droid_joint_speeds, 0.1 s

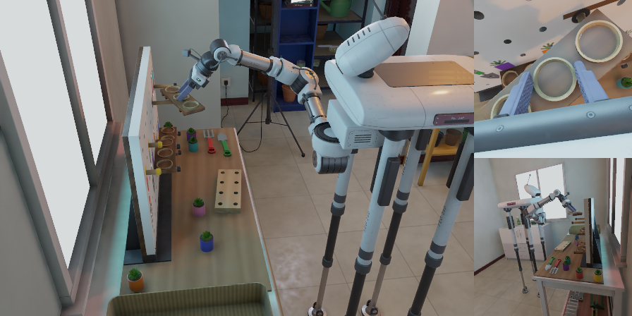R joints 91 110 -65 94 -78 72 16, 744 -302 420, 67 -4 -75, -7 -100 0, 57. Torso joints 619. Base. Camera 678 1201 1116, -8 -83 -55, -100 9 0

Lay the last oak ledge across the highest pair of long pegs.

[-0.26, 0.07, -0.21, -0.68, -0.30, 0.09, 0.16, 0.57, 0.002, 0.000, 0.000, 0.00]
